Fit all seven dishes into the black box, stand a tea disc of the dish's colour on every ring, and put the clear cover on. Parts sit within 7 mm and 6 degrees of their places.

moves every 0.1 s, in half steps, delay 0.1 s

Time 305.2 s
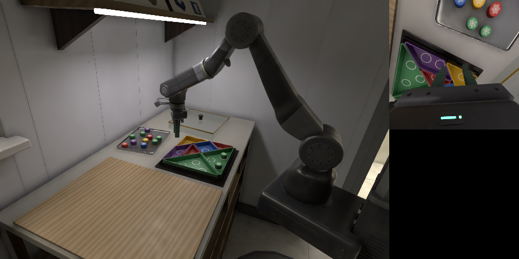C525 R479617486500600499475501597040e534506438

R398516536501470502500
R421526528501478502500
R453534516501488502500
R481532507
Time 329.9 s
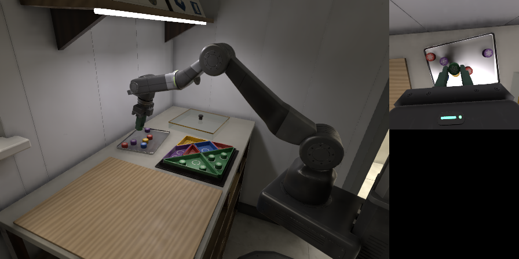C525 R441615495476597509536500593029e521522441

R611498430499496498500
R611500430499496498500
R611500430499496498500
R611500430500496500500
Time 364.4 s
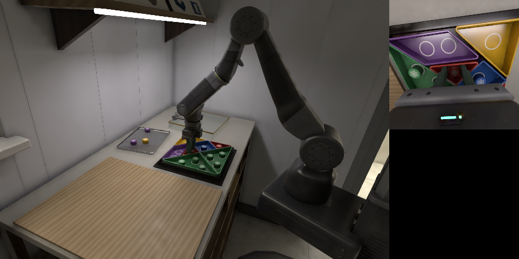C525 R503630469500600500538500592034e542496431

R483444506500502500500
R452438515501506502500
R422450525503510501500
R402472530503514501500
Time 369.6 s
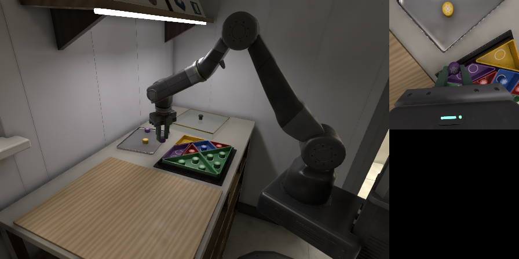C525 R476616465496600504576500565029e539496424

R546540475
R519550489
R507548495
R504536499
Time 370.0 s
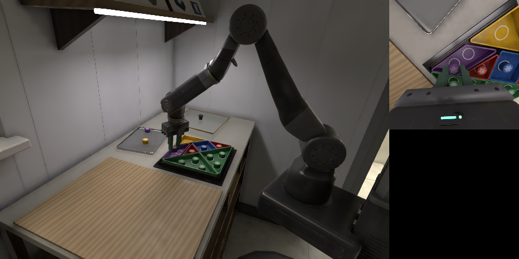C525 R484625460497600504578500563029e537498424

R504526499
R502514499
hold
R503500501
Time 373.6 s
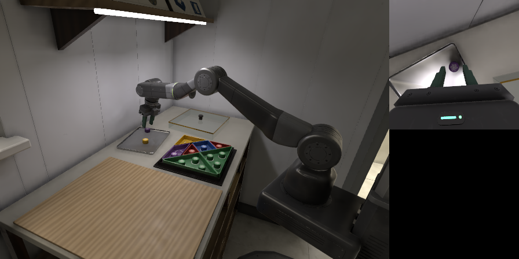C525 R442626527480597514559500581042e518544457

hold
R501512497
R501526497
R501530497
R504524499
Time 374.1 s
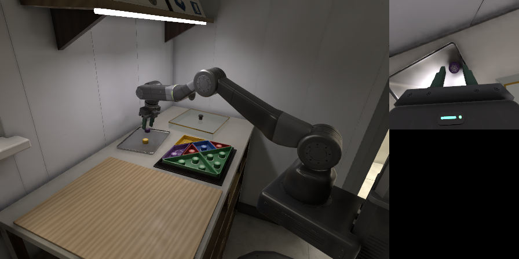C525 R442631526480597514559500581042e518546457

R504512499
R502502499
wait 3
R502498499500500500483
hold
hold
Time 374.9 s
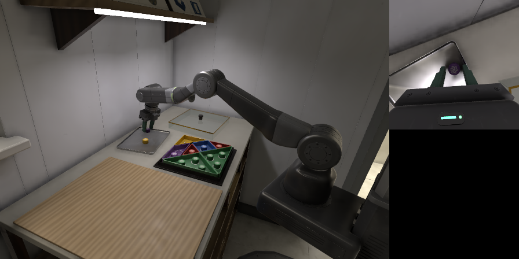C525 R442633526481597514559500581042e517547457

hold
hold
hold
R502492499
R502472499
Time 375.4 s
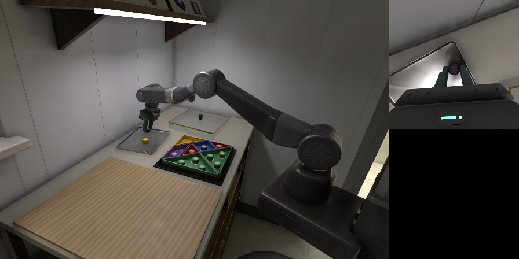C525 R442633526481597514559500581029e517547457

R505448496
R522428478500502500500
R540424456500504500500
R557442433500506500500
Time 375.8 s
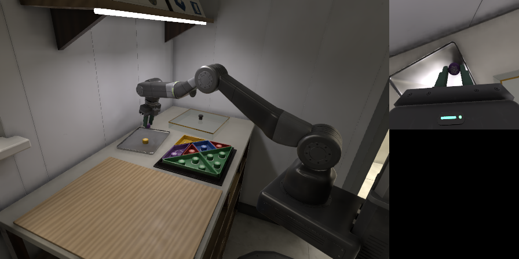C525 R444621523480597515560500580029e522532453

R571470418499506498500
R577490412499506498500
R578496409498508501500
R579500411498508501500
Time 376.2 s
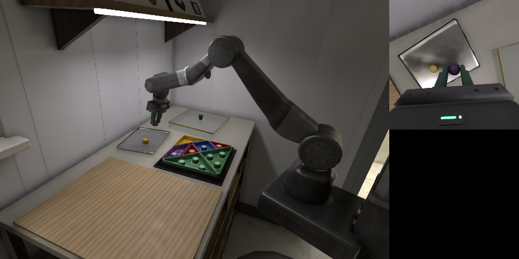C525 R460615506481597516564500577029e532509442

R579500411499508498500
R578500409499506498500
R578502409499506498500
R576510414497506499500
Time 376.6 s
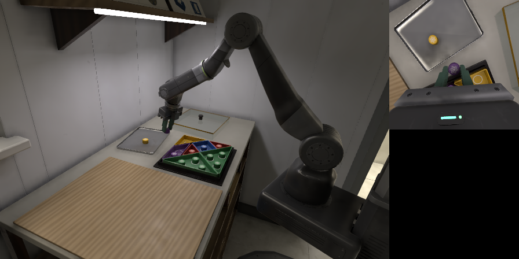C525 R477615486482597517568500573029e542496431

R569520423498506501500
R545536448500504500500
R522546473
R507548491
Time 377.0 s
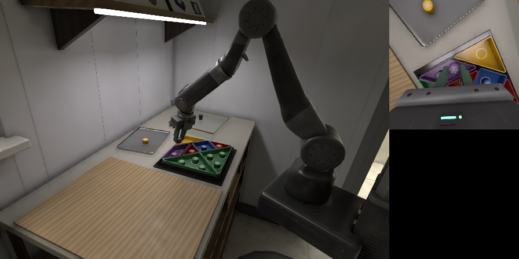C525 R489621472483597517570500571029e544493426

R504542499
R502532499
R502520499
R502508499
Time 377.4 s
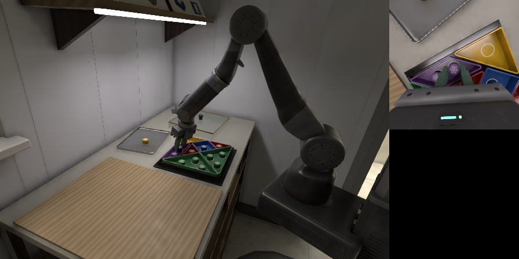C525 R489630472483597517570500571029e539497428

hold
hold
R502498499500500500513
hold
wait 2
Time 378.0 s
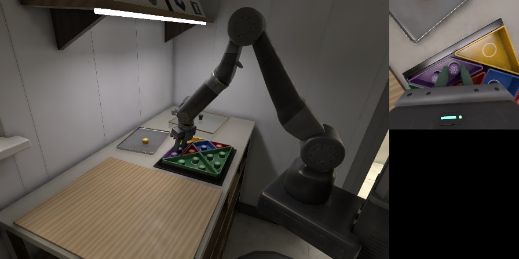C525 R489630472483597517570500571032e539497428

hold
hold
R503494501
R503474501
R497450503497500499500
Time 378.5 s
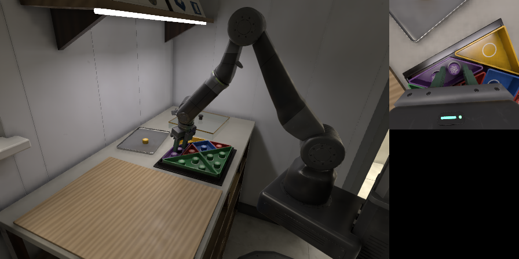C525 R489630472483597517570500571042e540496428

R470438517494500496500
R438442534493500492500
R414462545490502491500
R403484551488502489500
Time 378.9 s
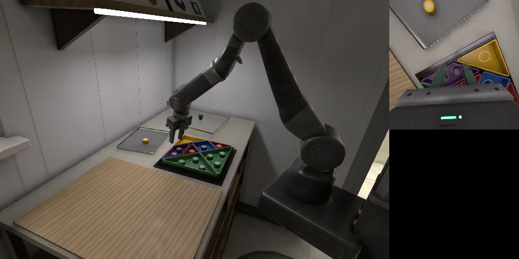C525 R482619476486598514570500571042e542495428

R398496555488500489500
R398500555490498489500
R401508551490500491500
R411520548491500493500
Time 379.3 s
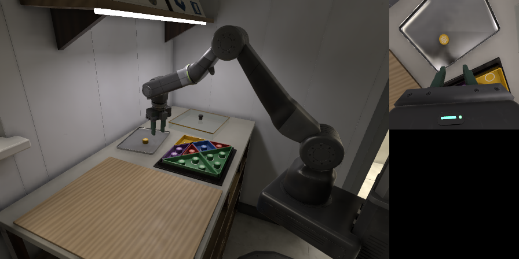C525 R460617487495600505570500571042e527512436

R440530534494500496500
R470536517497500499500
R489524506
R499514503
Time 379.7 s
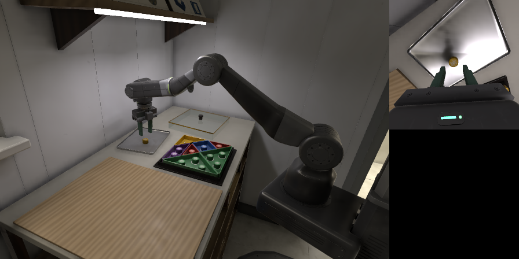C525 R445625494500600500571500571042e516533443

R502506499500500500500
R502502499
R502500499
hold
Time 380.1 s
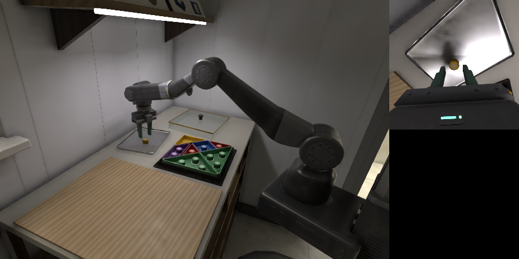C525 R445626495500600500571500571042e515534443

hold
hold
R504512499
R504526499
R502530499
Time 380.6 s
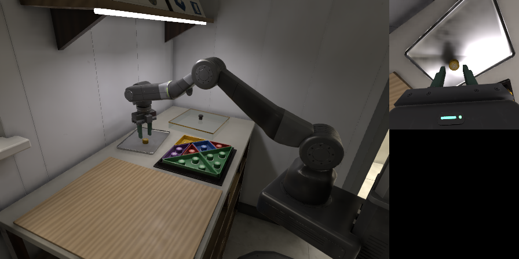C525 R446628494500600500571500571042e515536444

R502522499
R504512499
hold
hold
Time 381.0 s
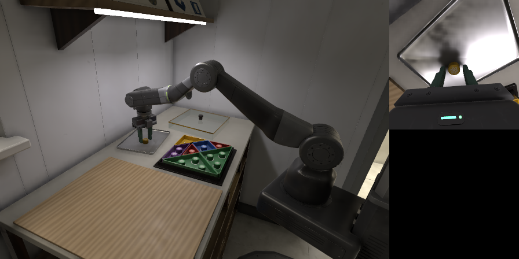C525 R446633494500600500571500571042e514537444

hold
R503498501500500500483
hold
R502498499
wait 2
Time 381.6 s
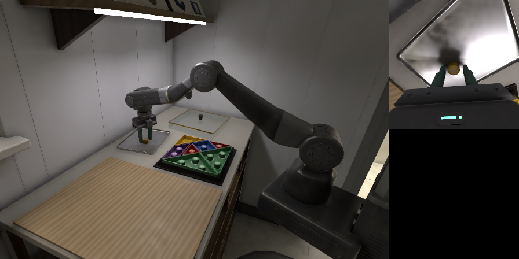C525 R446633494501600500571500571033e514537444

hold
R503482501
R503456501
R521432499
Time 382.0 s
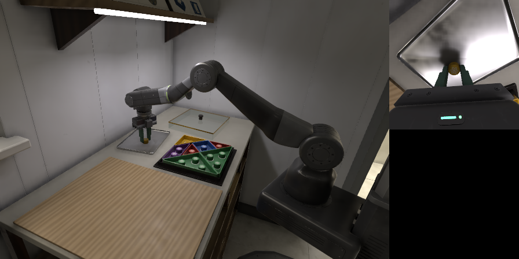C525 R445630494501600500571500571029e515535443

R554422498
R587432499
R612460499
R625486501
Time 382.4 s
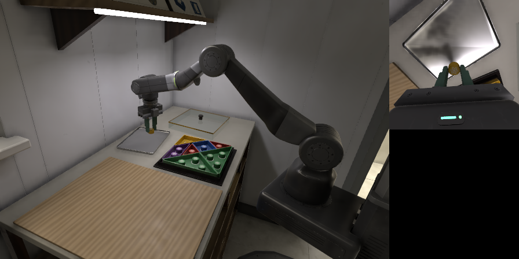C525 R456617494500600500571500571029e523521442

R629496499
R626502498500500500500
R625508499
R605522497
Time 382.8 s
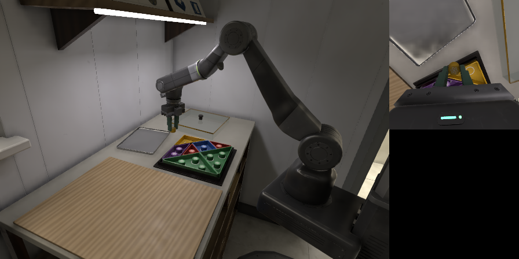C525 R483616495500600500571500571029e538504442

R569540497
R534550499
R513550500
R504542499
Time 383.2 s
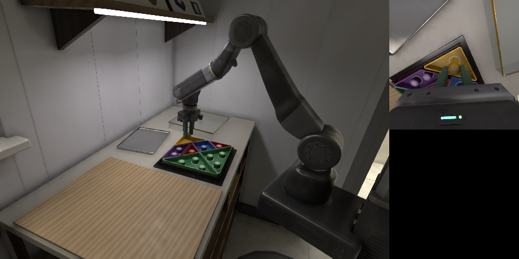C525 R499625495500600500571500571029e542502445

R500528500
R500516500
hold
hold
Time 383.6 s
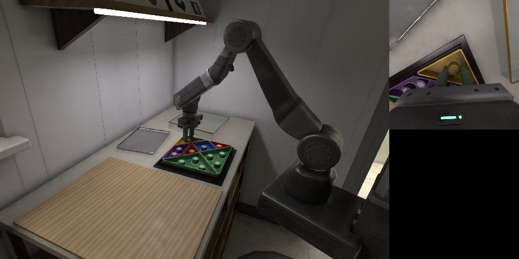C525 R499631495500600500571500571029e540505446

R501498497
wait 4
R500500500
hold
hold
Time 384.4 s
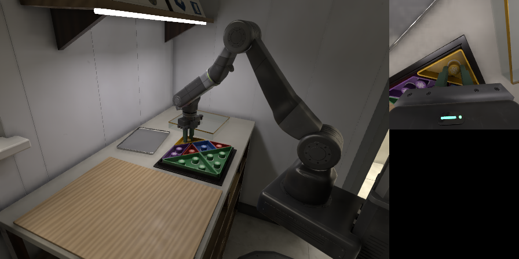C525 R499631495500600500571500571029e540505446

hold
R501498497500500500514
hold
hold
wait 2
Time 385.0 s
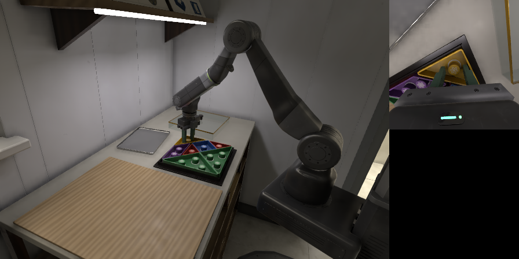C525 R499631495500600500571500571043e540505446

hold
R502486499
R502464499
R505438507500502500500
R507414519500504500500
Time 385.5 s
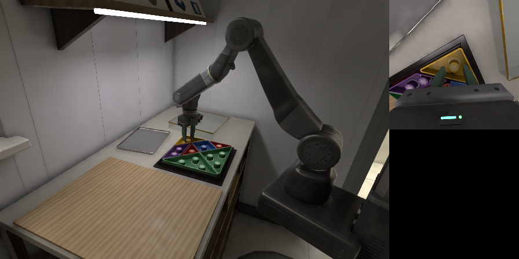C525 R499623495500600500571500570043e543501444

R512412540500506500500
R522428569500508500500
R527456590500508500500
R531480601500508500500
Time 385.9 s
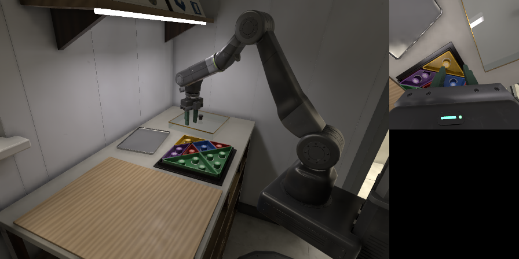C525 R503608509500600500575500567043e550498448

R531494608500508500500
R531498608500508500500
R533498607500506500500
R533498607502508499500
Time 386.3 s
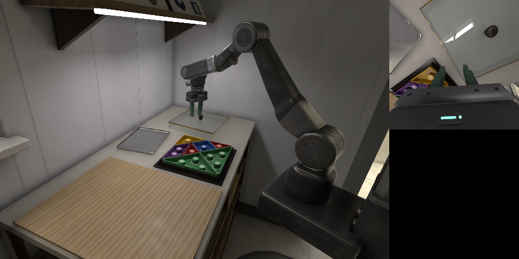C525 R509607533500600499578501562043e551507462

R531502606502508499500
R529504600503506501500
R525510583501506502500
R517516555
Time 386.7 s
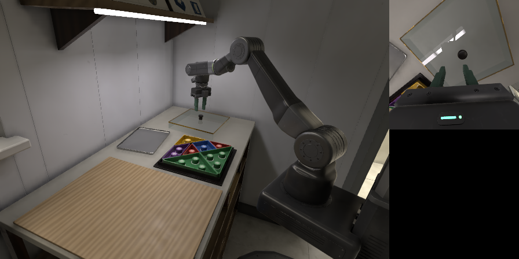C525 R515609555500600499582501558043e552520475

R510518528
R503514509502500499500
R501510497
R499506496
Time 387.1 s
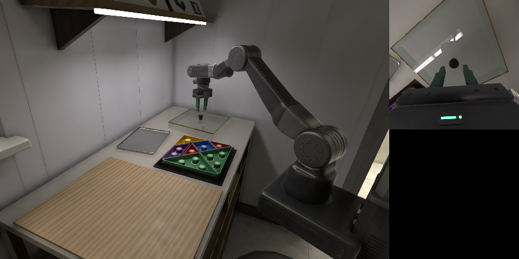C525 R516613559500600499582500558043e552525478

hold
hold
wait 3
R501498496
hold
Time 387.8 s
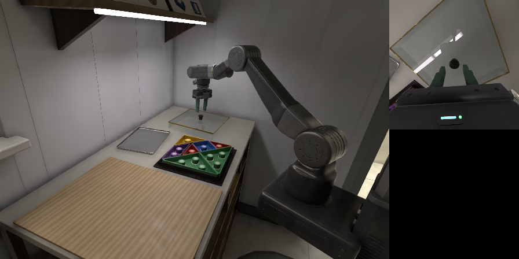C525 R516613559500600500582500558043e552525478

hold
hold
R501514497500500500505
R501530497
R501534497
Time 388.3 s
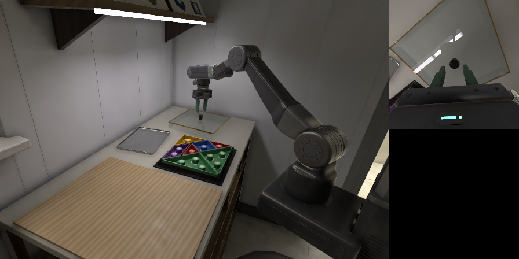C525 R516615559500600499582500558043e551526479

R500528500
R501526497
R501524497
R499512498
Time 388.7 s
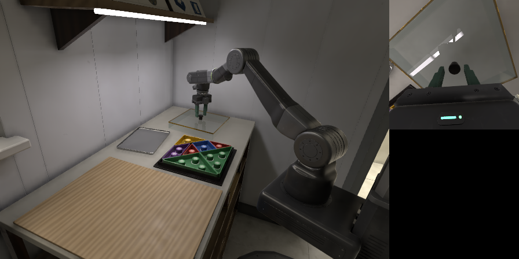C525 R516622559500600499582500558048e550528480

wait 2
R501498497
R501498497500500500460
R501498497500500500460
R501498497500500500460
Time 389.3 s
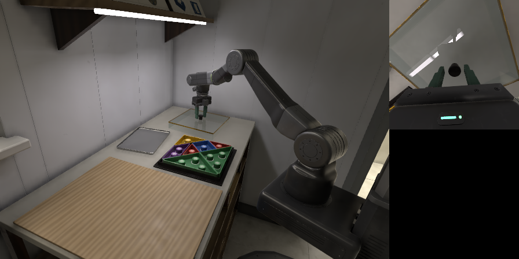C525 R516623559500600499582500558048e550529480

hold
R501498497500500500462
hold
R499494498
R499470498
